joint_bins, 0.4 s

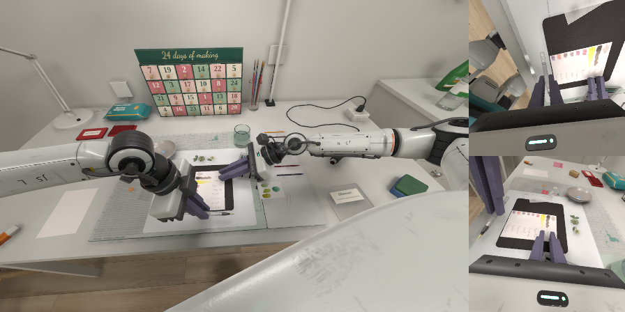R joints 60 66 -87 113 -71 24 -50, 446 -112 26, 30 77 -57, 93 -36 0, 14. L joints 91 25 -100 114 -85 65 -27, 333 -16 47, -12 -29 -95, 92 -39 0, 12. Torso joints 266. Base. Head -22 49. Camera 142 -30 483, 61 -25 -75, -38 -92 0

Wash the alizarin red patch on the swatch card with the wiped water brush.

128 128 128 128 128 128 128 28 137 114 130 98 142 160 59 18 128 128 128 128 128 128
